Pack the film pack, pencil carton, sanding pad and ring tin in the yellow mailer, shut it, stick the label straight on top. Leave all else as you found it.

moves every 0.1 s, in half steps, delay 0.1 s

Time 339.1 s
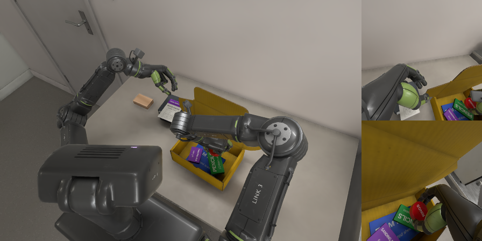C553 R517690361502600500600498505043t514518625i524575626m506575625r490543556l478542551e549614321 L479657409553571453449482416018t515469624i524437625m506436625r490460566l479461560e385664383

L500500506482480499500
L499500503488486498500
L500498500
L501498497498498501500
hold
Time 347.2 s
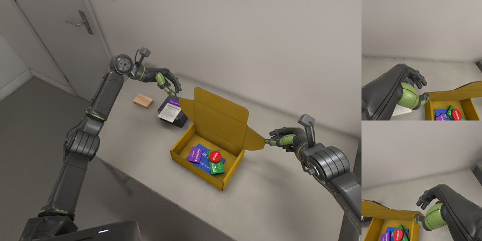C553 R560660352437566541570526567018t515530624i524563625m506563625r490540566l479539559e594633241 L484660408559566453459474412018t515469624i524437625m506436625r490460566l479461560e410651347

hold
R496498500
R494498500 L493498499
R493496499
R495496498
hold
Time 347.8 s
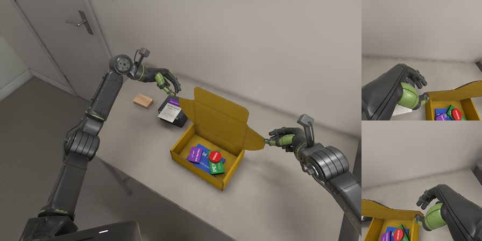C553 R559660352437566541570526567018t515530624i524563625m506563625r490540566l479539559e594633242 L483660408559566453459474413018t515469624i524437625m506436625r490460566l479461560e410651347

hold
R491506506 L508508493
R484516513 L516518485
R478522515 L520522481
R478520515500502500500t500504500i500497500m500495500 L521522483t500495500i500504500m500505500
R477518513 L519520484
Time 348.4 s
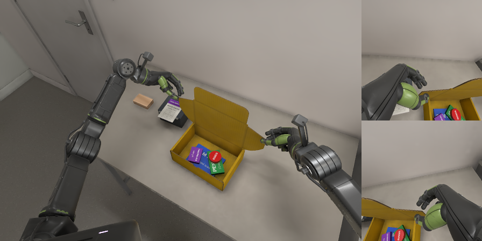C553 R556664355437566541570526566018t515530624i524563625m506563625r490540566l479539559e594633246 L487664406559566453459474413017t515469624i524437625m506436625r490460566l479461560e410656346

R480516510t500504500i500496500m500495500 L517518483t500495500i500505500m500506500
R487510505t500504500i500496500m500495500 L508510488t500495500i500505500m500506500
Ri500496500m500495500 Lt500495500i500505500m500506500
Rt500504500i500496500m500495500 L497498499t500499500i500505500m500501500
Rt500499500i500496500m500500499 Lt500500499i500505500
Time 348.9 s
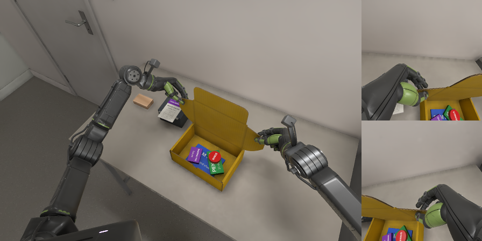C553 R553667357437566542570526566006t515536624i524557625m506555626r490540566l479539559e594633248 L490668403559566453459474412003t515463625i524445625m507444626r490460566l479461560e410658346

R497498499i500496500 L499500498t500492498i499502499m499505498r500500499l500500499
R496498500i500496500 Lt501486495i498503497m499508496r500500497l501500497
R495498498499506498500t500505499i499500500m500497500 L496498495501494502500t502481493i498505497m499510495
R494498496499514496500t501511497i499498498m499494498r500501498l500500498 L495498493501486504500m499510495r500500497l501500497
R491496495496522495500t502516494i498495497m499492496r500500497 L494498490504478505500t502484494r500500497l501500497
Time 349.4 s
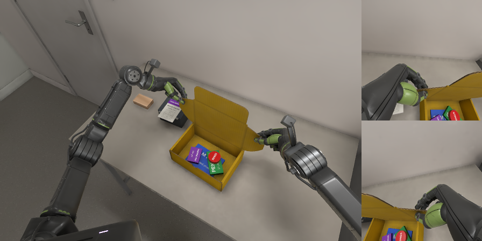C553 R553667357439566543573526564003t515536624i524553625m507555626r490540566l479539559e593633248 L490668403560566455462475411000t515461624i523449624m506444626r490460563l479461557e408659345

R489496494495526493500t502516494m499491495r500500497l501500497e493480520 L495498487504474505500m500511495r500500497e468512496
R487496494495528493500r500500497 L495498487504472505500r500500497l500500498e468508496
R486498493495528493500t502513495m499490495r500500497l501501498 L497498486504472505500r500500497l500500498
R482498492495528493500r500500497l501501498 L497498482504472505500
R480498493495528493500r500500497l500500498 L498498479505472507500r500499498l500499498
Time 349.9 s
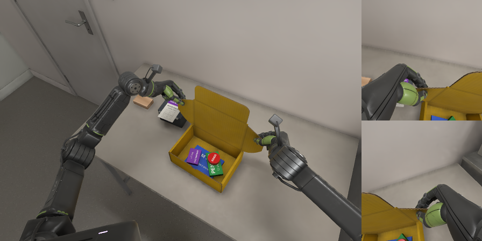C553 R551667356455571554587523543000t514539623i523551624m506556625r490540561l479540555e592628254 L489668401566571474486477404000t514460624i523449624m508444626r490460559l479461554e400662344

R477498492495528493500m500489495l500500498 L499498477503472507500
R473498491494528496500t504512496r500501497l500500498 L502500473502472506500
R466500490494528496500 L503500464502472506500t503486495m498513494r499499499l500499499
R458500487495524493500m499488494l500501498 L504502455502474506500
R451500492496520495500 L508502451502480506500
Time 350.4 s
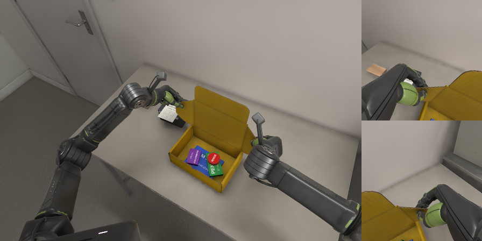C553 R547667353474575560597519518000t515540623i523552624m506555625r490541557l479540552e586623266 L488667396565575495514481403000t515459624i523448625m507445626r490459557l478459552e398663344

R450502499497514497500t502512496i499494498m500491495r499501499l500501499 L514504454501486504500i499507497m498511494r500499499l500499499
R451502507497512497500 L523504456501490504500m498509495
R452504510497510497500t500513495m500495497r499502499l500501500 L529506458500490504500
R457504515497508499500 L532506461499492503500t499484494i498507497m500505497r500499500
R462504518t497516494m499498499r500501500e470490538 L532506468
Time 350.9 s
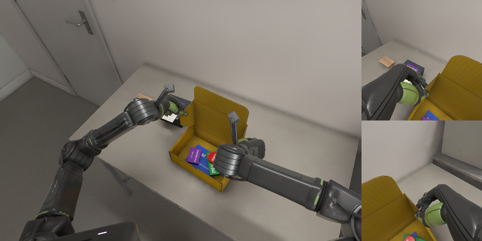C553 R537667353487577562599515502001t519537624i523556625m506551623r490543556l478542551e577619280 L491667386563577507530485406000t519462625i524444625m505449624r490458556l478458551e403664344

R484504509500490504500t498516494i498490497m499496499e497500503 L518506486497512499500t498482493m500506497
R509504496500478506500m500496498e530510462 L499504507495522498500t497482493
R537504485503468507500t497510496i499491497m500499499r500499502l500499501 L481504529494532496500t496488495i499510497m500503498r500501502l500501501
R555502480503462507500t496501499i500500499m501506501r500499504l501497503 L472504543494538496500t495499498i500502498m500496500r500502506l501502505
R548492474502460506500t497494500i501506500m500510502r500497507l501498505 L465492536497540497500t496507500i500495500m500491501l501503506
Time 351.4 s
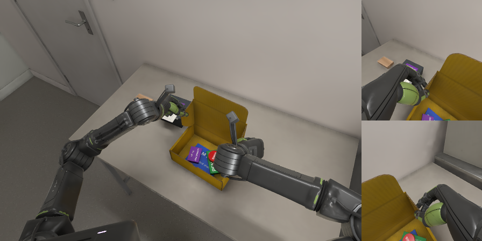C553 R540667352478576561598517514000t517539623i523555625m506552623r490542557l478541552e585622268 L489668390564577498518483403000t518460624i523444625m506447624r490458557l478459551e398664343

R529478469501462502500t498491501i501508500m500510502r500498507 L462478518499538498500t497509501i501493501m500490502r500501507l501501504e464484497
R511468468501462497500i500505500l500500502 L462466502502538499500t498508501l500500502
R505468470500462496500m500502500l500500502 L467466498505536502500t499503500m500498500r500501503l500500502
R514480481498464494500t500499500r500500502 L476478510507536501500t500501500
R526492496499466492500t500494500i500506500m500506500l500500502 L488492524507536501500t500505500i500495500m500495500r500500501l500500502
